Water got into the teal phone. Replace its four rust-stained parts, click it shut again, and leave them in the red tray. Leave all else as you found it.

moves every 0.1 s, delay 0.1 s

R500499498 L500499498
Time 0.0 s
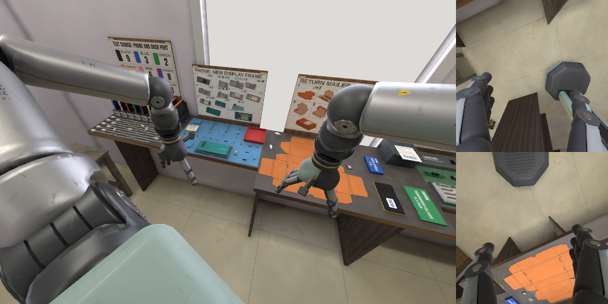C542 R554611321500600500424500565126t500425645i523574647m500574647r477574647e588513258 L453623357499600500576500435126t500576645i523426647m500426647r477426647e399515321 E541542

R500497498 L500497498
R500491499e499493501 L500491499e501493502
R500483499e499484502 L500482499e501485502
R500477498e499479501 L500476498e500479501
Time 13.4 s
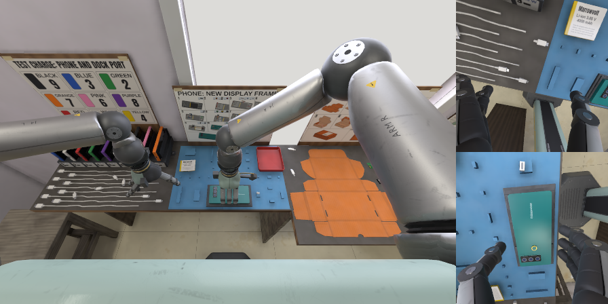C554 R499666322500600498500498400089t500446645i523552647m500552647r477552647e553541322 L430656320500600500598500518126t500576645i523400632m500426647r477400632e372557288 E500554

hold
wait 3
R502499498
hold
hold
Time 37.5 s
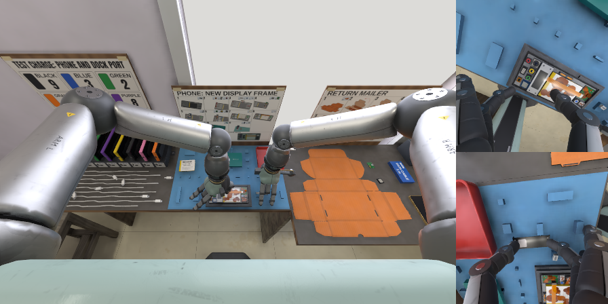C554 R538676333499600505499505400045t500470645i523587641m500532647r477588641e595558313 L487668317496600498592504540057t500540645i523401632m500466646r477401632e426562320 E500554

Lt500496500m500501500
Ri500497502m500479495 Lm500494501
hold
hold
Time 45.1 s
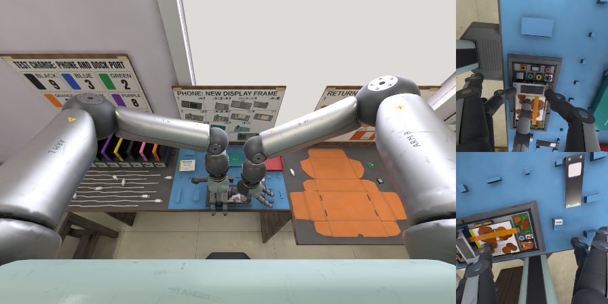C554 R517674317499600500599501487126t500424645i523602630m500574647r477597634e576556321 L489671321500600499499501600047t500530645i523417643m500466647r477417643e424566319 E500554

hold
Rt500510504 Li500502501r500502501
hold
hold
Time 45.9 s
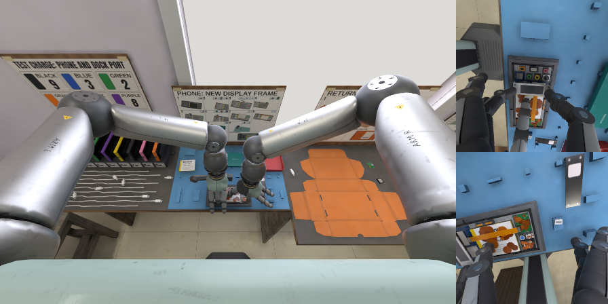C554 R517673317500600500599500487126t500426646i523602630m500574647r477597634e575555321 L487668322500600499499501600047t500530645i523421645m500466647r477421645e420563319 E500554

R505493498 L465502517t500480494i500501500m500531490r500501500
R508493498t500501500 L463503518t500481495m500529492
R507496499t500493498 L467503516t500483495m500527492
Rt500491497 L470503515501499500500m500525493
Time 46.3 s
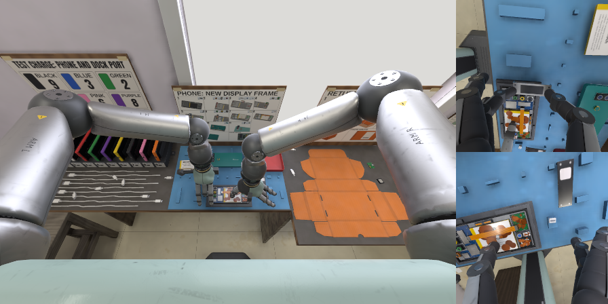C554 R520671316503600499599497487123t500433648i523602630m500574647r477597634e576553320 L472669330499600499499501600047t500530645i523423645m500466647r477423645e409561315 E500554

L474504513t500484496m500524493
L478505510t500485496m500524494e490497496
L484508507500500501500m500523494e496501498
L491510504e499504499
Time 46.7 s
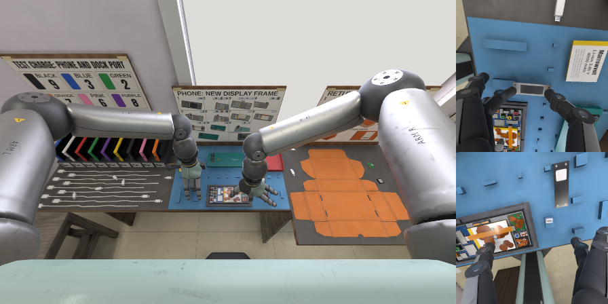C554 R520671316504600499599496487126t500425645i523602630m500574647r477597634e576553320 L461671335499600500498500600047t500530645i523423645m500466647r477423645e403561313 E500554

L496510500
L499507500m500522494
Lt500486496
L501500499
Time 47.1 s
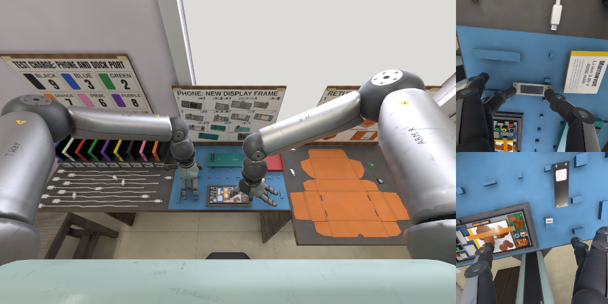C554 R520671316504600499599496487126t500425645i523602630m500574647r477597634e576553320 L459675336499600499498501600047t500530645i523423645m500466647r477423645e403563313 E500554

hold
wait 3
R502499499
hold
hold
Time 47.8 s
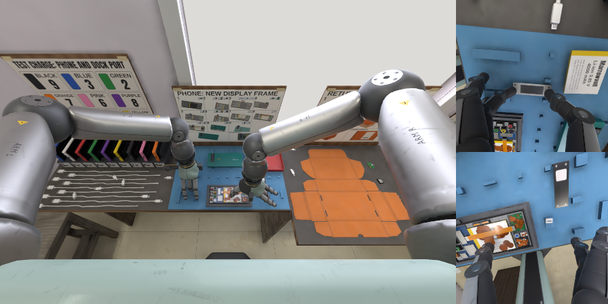C554 R521671316504600499599496487126t500425645i523602630m500574647r477597634e577553320 L459675336499600499498501600047t500530645i523423645m500466647r477423645e404563313 E500554

hold
R500500499 L500500499t500488497i500497499m500520495r500497499
L500501499t500496499i500489494m500511498r500489494
Lt500506500i500480488m500500499r500480488
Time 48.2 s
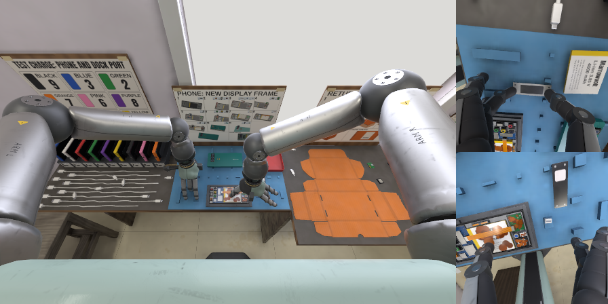C554 R520671316504600499599496487126t500425645i523602630m500574647r477597634e576553320 L459675336499600499498501600047t500530645i523420644m500466647r477420644e404563313 E500554

L501500499t500509500m500496500
Lt500510500i500487491m500495500r500487491
L500499499t500509500i500492494m500494500r500492494
L500498499t500507500i500494495m500498500r500494495
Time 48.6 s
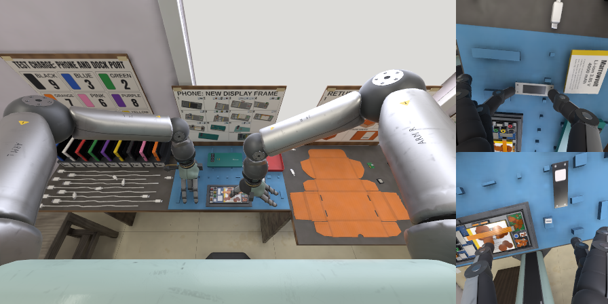C554 R520671316504600499599496487126t500425645i523602630m500574647r477597634e576553320 L460675336499600499498501600059t500539645i523401632m500463647r477401632e404563313 E500554

L500497499
Lt500501500
Lt500498500
hold
hold
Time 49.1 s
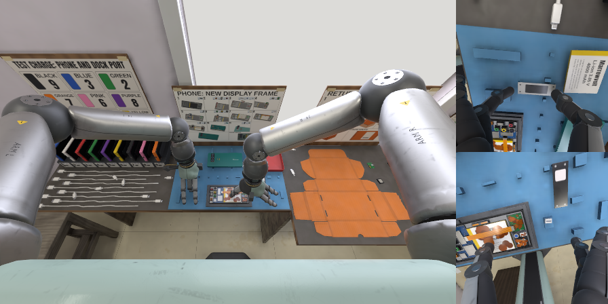C554 R520671316504600499599496487126t500425645i523602630m500574647r477597634e576553320 L459675336499600499498501600062t500541645i523398629m500462646r477398629e403562313 E500554

L501490499500501500500t500498500
L502483498
L501487499501501500500
L500495498
hold
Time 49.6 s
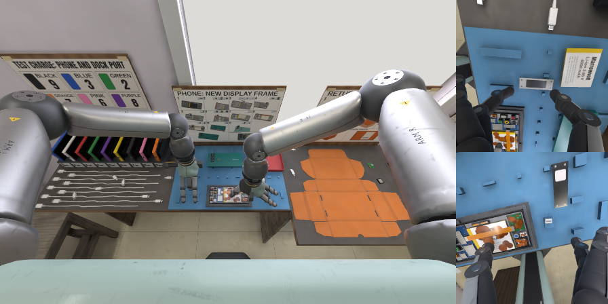C554 R520671316504600499599496487126t500425645i523602630m500574647r477597634e576553320 L460670336499600500500500600060t500540645i523398629m500462646r477398629e402560313 E500554

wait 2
Lt500505502m500495502
Lt500517504m500483503
Lt500526502m500472501
Lt500529499m500470498
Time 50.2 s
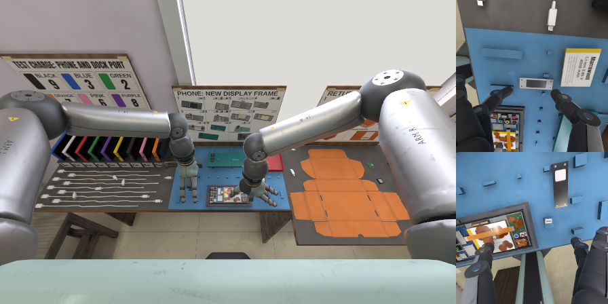C554 R520671316504600499599496487126t500425645i523602630m500574647r477597634e576553320 L460670336499600500500500600078t500548648i523398629m500452649r477398629e402560313 E500554

Lm500479497
Lt500514498
Lt500508498
hold
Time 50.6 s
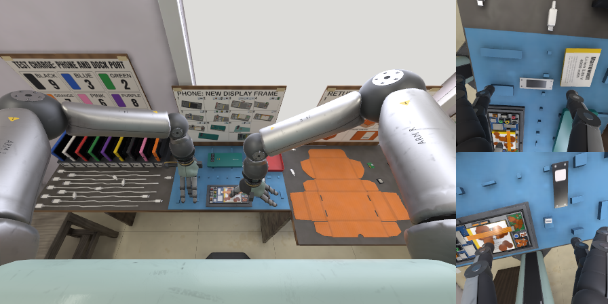C554 R520671316504600499599496487126t500425645i523602630m500574647r477597634e576553320 L460670336499600500500500600126t500573646i523398629m500427647r477398629e402560313 E500554

Lt500500499m500502500
L501497499t500496499m500505500
L502495498t500493499m500508500
L503494498500501500500t500491500m500510500
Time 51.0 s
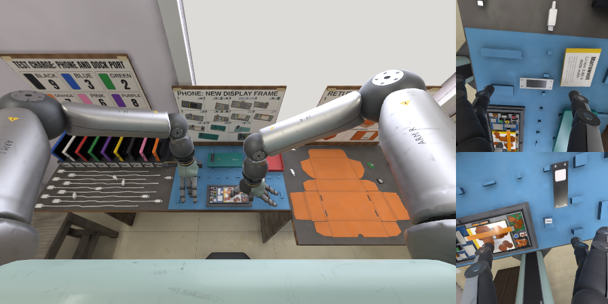C554 R520671316504600499599496487126t500425645i523602630m500574647r477597634e576553320 L460670336499600500500500600124t500572645i523398629m500430647r477398629e402559313 E500554

L503494498t500490500m500511500
L503494498t500491500m500511500
L504494498t500493500m500511500
L507496496500502500500t500494500m500511500
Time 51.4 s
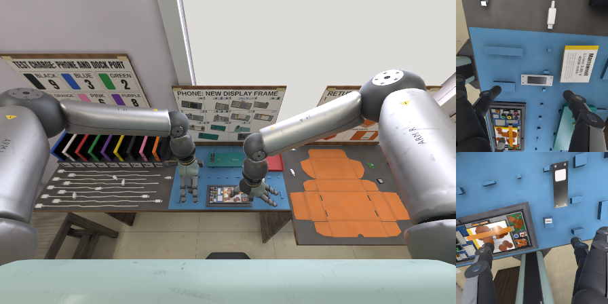C554 R520671316504600499599496487126t500425645i523602630m500574647r477597634e576553320 L461667335499600500501500600100t500561645i523398629m500443647r477398629e403558313 E500554

L510498495500503500500t500494500m500511500
L512499494500503500500t500493499m500511495
L513500494500503500500t500492499m500511491
L513500494t500492499m500511487
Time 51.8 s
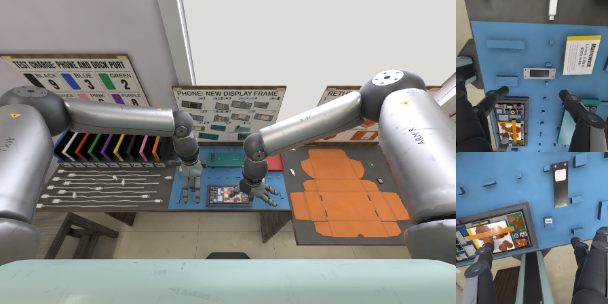C554 R520671316504600499599496487126t500425645i523602630m500574647r477597634e576553320 L466667334499600500505500600080t500554645i523398629m500457645r477398629e406559314 E500554

L513499494499503500500t500491498m500510488
L513499493499504500500t500491495m500510492
L515500493500503500500t500490492m500510496
L516500493500503500500t500490489m500510498
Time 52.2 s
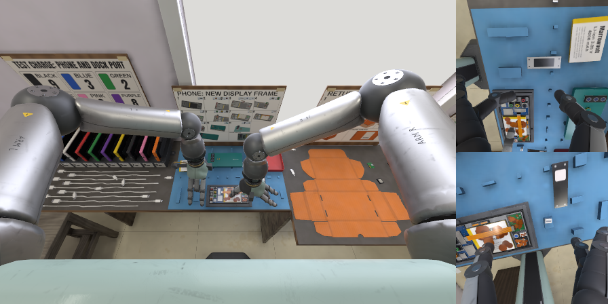C554 R520671316504600499599496487126t500425645i523602630m500574647r477597634e576553320 L471667331499600499509501600057t500544643i523398629m500470632r477398629e411560316 E500554

L516500493500504500500t500490488m500510500
L516500493500504499500t500490491m500507500
L515500493500503499500t500492495m500505500
L513500493500503500500t500493498m500505499
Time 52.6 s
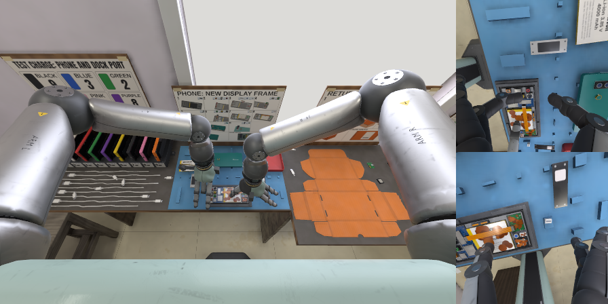C554 R520671316504600499599496487126t500425645i523602630m500574647r477597634e576553320 L478667329500600499515501599034t500531630i523398629m500480631r477398629e416561318 E500554

L513500493500503500500t500494500m500504500
L513500494500503500500t500493501
L512500494500503500500
L512500494500503500500t500495500e513498503
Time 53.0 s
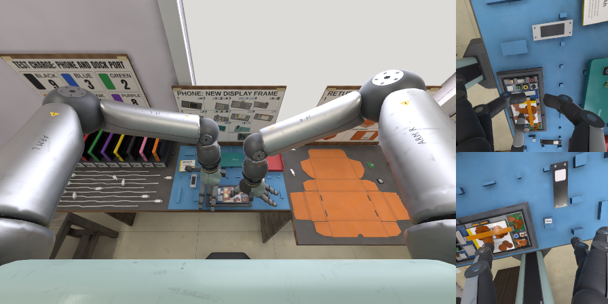C554 R520671316504600499599496487126t500425645i523602630m500574647r477597634e576553320 L484667326499600499519501598023t500524629i523398629m500485631r477398629e421562319 E500554

L511500495500503500500t500496500
L509499496t500496500
L507499496500501500500t500498500
L506499496500501500500t500498498i500501501m500504498r500501501
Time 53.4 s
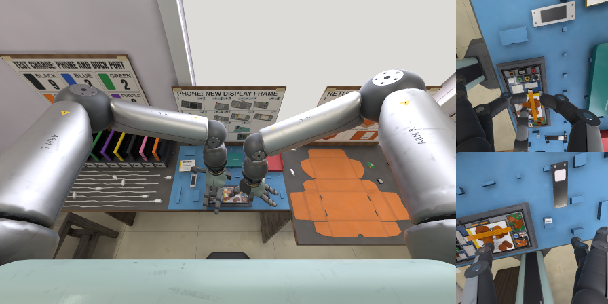C554 R520671316503600499599496487126t500425645i523602630m500574647r477597634e576553320 L488668325499600499522501597018t500520630i523398629m500485631r477398629e425561320 E500554

L505500496500502500500t500499500i500499500m500500499r500499500
L505500497t500498499i500500501m500502499r500500501
L505500497500501499500t500498500m500498501
L503501498i500501500
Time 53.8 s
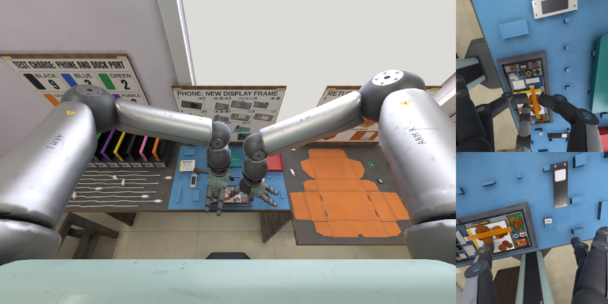C554 R520671316503600499599496487126t500425645i523602630m500574647r477597634e576553320 L491668324499600499525501597015t500519629i523397629m500486630r477397629e427562320 E500554

L500503499
L500504499i500499499r500499499
L500504499
L500504499
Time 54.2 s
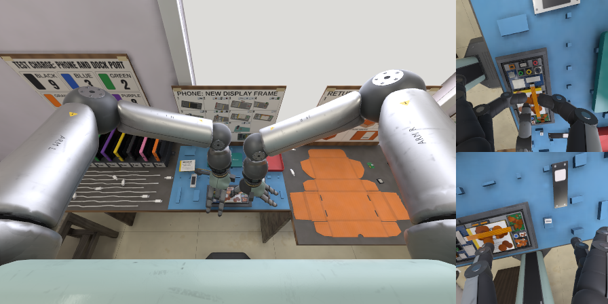C554 R520671316503600499599496487126t500425645i523602630m500574647r477597634e576553320 L492669323500600499525501597015t500517629i523397629m500485631r477398629e427563320 E500554

L500504499
L500504499
L499504499
L499503499
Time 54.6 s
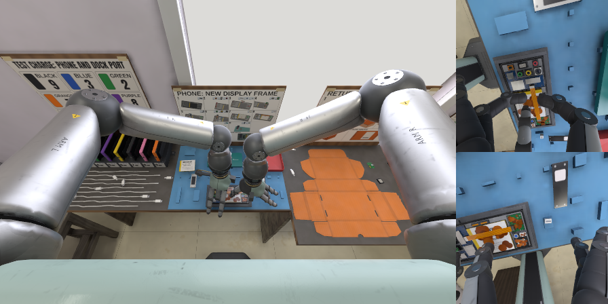C554 R520671316503600499599496487126t500425645i523602630m500574647r477597634e576553320 L491671324500600499525501597015t500517629i523397629m500485631r477397629e428564320 E500554

L500503499
L500502499
hold
hold
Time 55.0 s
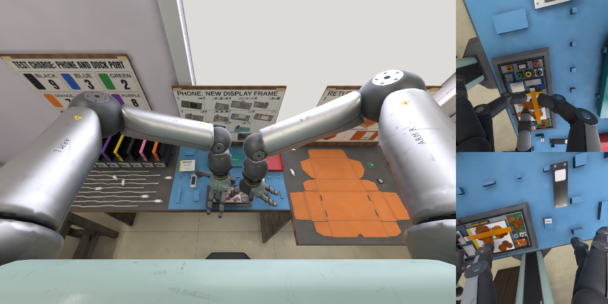C554 R520671316503600499599496487126t500425645i523602630m500574647r477597634e576553320 L491673323500600499525501597015t500517629i523397629m500485631r477397629e428565320 E500554

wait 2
R501502502500501500500 L500504499
R502504504 L500508499
R502505503 L500509499
R501505500 L500508499
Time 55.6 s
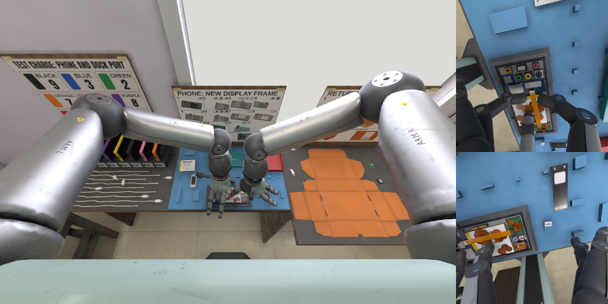C554 R521672318503600499599496486126t500425645i523602630m500574647r477597634e577554320 L491676324500600499525501597015t500517629i523397629m500485631r477397629e428567319 E500554

R501505499 L500506499
R501505499 L500504499
R501505499
L500501499t500500501
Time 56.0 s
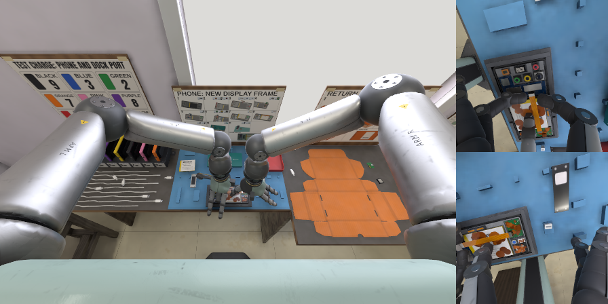C554 R521674318502600499599498486126t500423644i523602630m500574647r477597634e578555320 L491678324500600499525501597014t500517628i523397629m500485631r477397629e429568320 E500554

hold
Rt500502501 L500501499
Lt500500501m500502500
R500505499t500503501 Lt500496501m500505500
R501506499 L500501499500501501500
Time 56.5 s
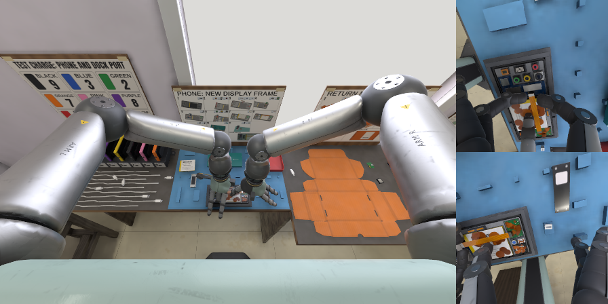C554 R521674318501600500599499486126t500423644i523602630m500574647r477597634e578555320 L492678324500600499525501597013t500516628i523397629m500486631r477397629e429568320 E500554

R501507498 Lm500505500
Rt500504502 Lt500497501m500501500
R501506499 Lt500497501
Re487502503 Lt500501500i500501501m500504498r500501501
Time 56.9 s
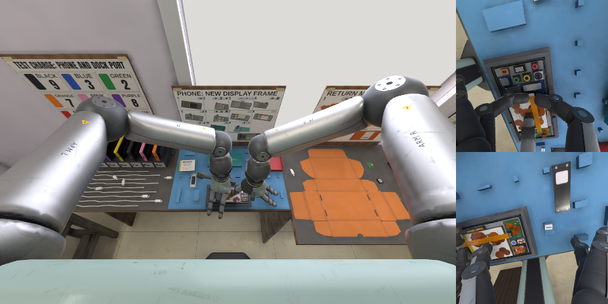C554 R521674318500600500599500486126t500422644i523602630m500574647r477597634e579556320 L491678324499600499525501597007t500512628i523397629m500488631r477397629e429568320 E500554

Rt500505503 Lt500498498i500505504m500510494r500505504
Rt500506503 Lt500495496i500506505m500515491r500506505
Rt500506503 Lt500494496i500506505m500515491r500506505
Rt500506503 Lt500493497i500506505r500506505
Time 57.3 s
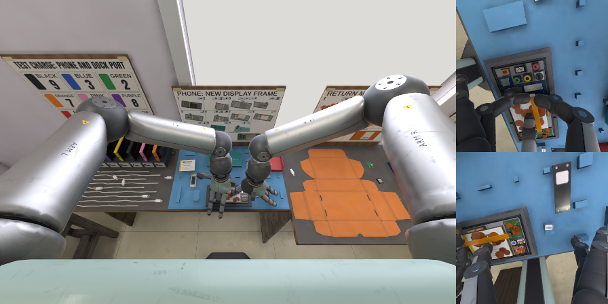C554 R521674318499600500599500486126t500423644i523602630m500574647r477597634e579555320 L491678324499600499525501597005t500512627i523402632m500490630r477402633e429568320 E500554

Rt500506503 Li500506505r500506505
Rt500507503 Li500507505r500507505
Li500507504r500507504
L500499499i500507504r500506504
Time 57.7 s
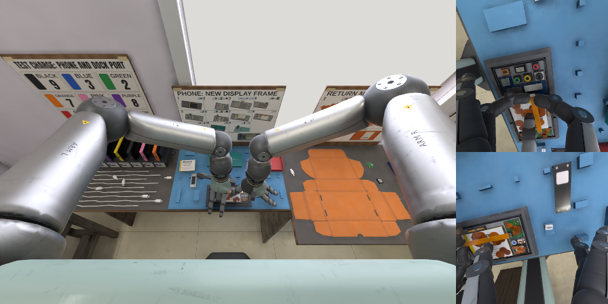C554 R521674318499600500599501486126t500423645i523602630m500574647r477597634e579555320 L491678324499600499525501597004t500512627i523409638m500490631r477409638e429568320 E500554

L500498499i500507504m500515491r500507504
L500497500t500493496i500507504r500507504
Rt500507503 L500497500i500507504r500505502
L500496500r500504502
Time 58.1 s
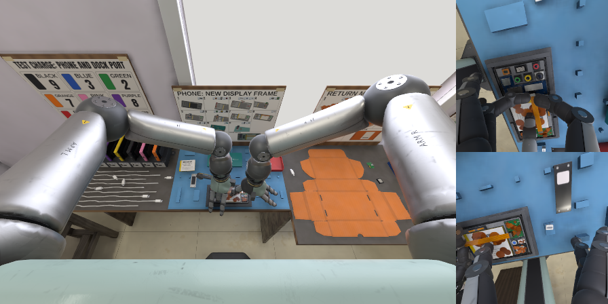C554 R521674318499600500599501486126t500424645i523602630m500574647r477597634e579555320 L491677324499600499525501597004t500512628i523417643m500490631r477417643e429568320 E500554

L500497499t500495497i500504502m500511493r500504502
L500497499t500497499m500507496r500505502
Lr500503501
Rt500508503 Lt500497498i500502500
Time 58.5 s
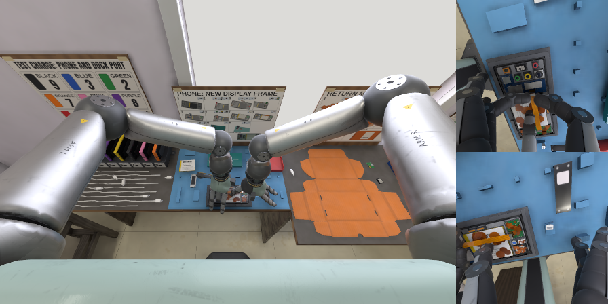C554 R521674318499600500599501486126t500423645i523602630m500574647r477597634e579555320 L492676324499600499526501597004t500512629i523421645m500491631r477422645e429567320 E500554

L499499500
hold
hold
hold
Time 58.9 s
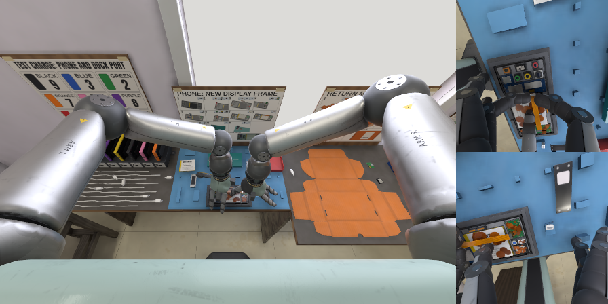C554 R521674318499600500599501486126t500424645i523602630m500574647r477597634e579555320 L491676324499600499526501597004t500512629i523423645m500491631r477422645e429567320 E500554

Rr500504496 L500502499
Rt500508503 L500503499t500497498i500498500m500505497r500499500
L500503499t500498498i500496499m500504497r500497499
Li500494498m500504498r500495498
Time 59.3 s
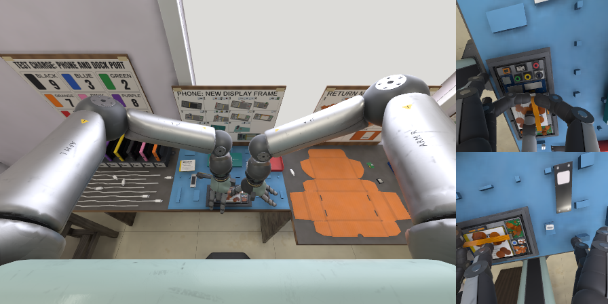C554 R521674318499600500599501486126t500424645i523602630m500574647r477597634e579555320 L491677324499600499525501597004t500512629i523422645m500491631r477422645e429568320 E500554

Lt500498499i500494497m500503498r500494497
Rt500509503r500504497 L500500500i500494496r500493496
Li500494496r500493496
Li500495497
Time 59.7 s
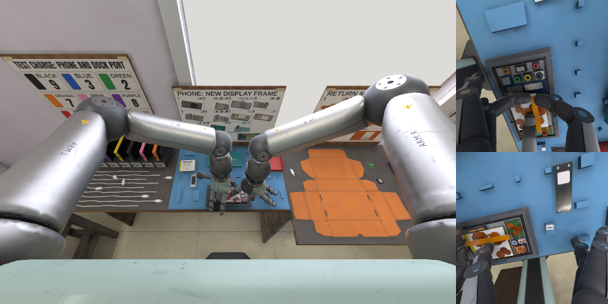C554 R521674318499600500599501486126t500424645i523602630m500574647r477598634e579555320 L492677324499600499525501597004t500512628i523415642m500491631r477415642e429568320 E500554

Rr500504496 Li500496498r500496498
R502505498t500507502i500501499m500498500 Lt500499499i500499499m500502499r500499499
R502502498t500508501m500494500r500503497 Lt500499500i500502501m500501500r500502501
R501498498t500511501m500491500 Lt500501500m500499500
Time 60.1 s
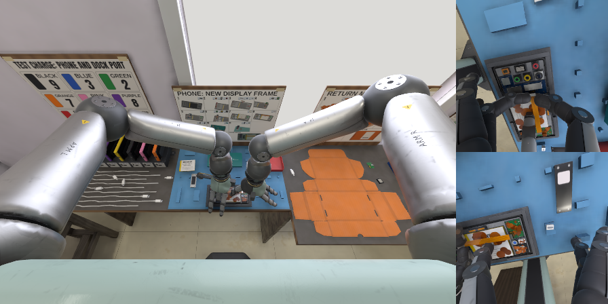C554 R521674318499600500599500486126t500424644i523602630m500573647r477599633e579555320 L492677324499600499526501597004t500512628i523411639m500491631r477411639e429568320 E500554

R500495498t500514501m500490500
R501492498t500513501m500490500 Lt500502500m500498500
R504489498t500510500m500490499 Lt500504500i500494496m500495500r500494496
R507488499t500507500m500490500 Li500490494r500490493
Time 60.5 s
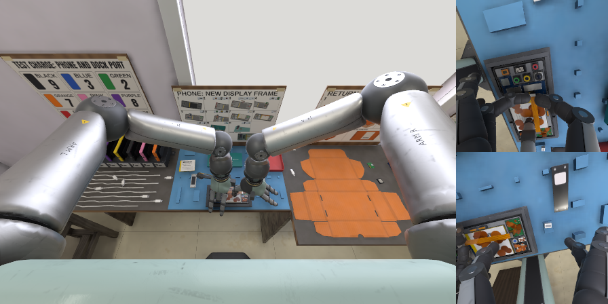C554 R522671317503600499599497486105t500437645i523601631m500560647r477599632e578553320 L492677324499600499526501597007t500514628i523413640m500489631r477413640e429568319 E500554

R508489499t500506500m500490500 L500498499i500490493r500488492
R507491499t500506500m500489500 Li500491493r500490493
Rt500507500m500489500 Li500495495r500494495
Rt500508500m500489500 Li500493493r500497497
